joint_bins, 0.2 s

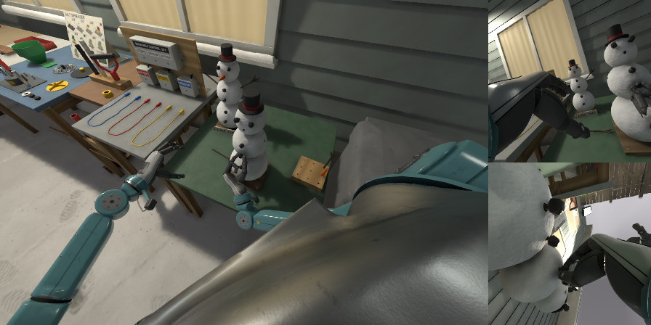R joints 5 15 -44 74 -122 -74 19, 439 -233 213, 45 -67 59, 83 56 1, 4, tips 16 32 124, 17 59 125, 7 45 63. L joints 36 22 -50 85 97 -18 -36, 521 -37 239, 15 -74 -65, -67 40 -62, 85, tips 15 3 125, 21 -97 125, 4 -96 125. Torso joints 356. Base. Head -33 54. Camera 113 -40 702, 49 -32 -81, -55 -84 0

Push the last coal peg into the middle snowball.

128 128 128 128 128 128 128 13 127 119 130 127 136 130 128 128 128 128 128 128 128 128 128 128 226 128 128 128 128 128 128 128 128 128 128 128 128 128 128 128
